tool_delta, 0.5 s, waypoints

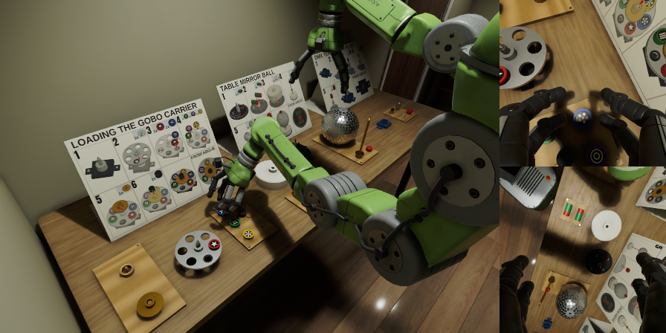R 202 330 832, -2 100 0, -91 -1 41, 126, tips 18 -74 147, 18 74 147, -18 74 147, -18 -74 147. L -84 634 655, -53 82 -20, -35 1 94, 41, tips 18 29 147, 18 -28 147, -18 -29 147, -18 29 147. Base. Camera 699, 1 61 79, 100 -2 0

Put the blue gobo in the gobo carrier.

R499500500500500500500 L483501525499499500501t500500500i500500500m500500500r500500500 B500500500
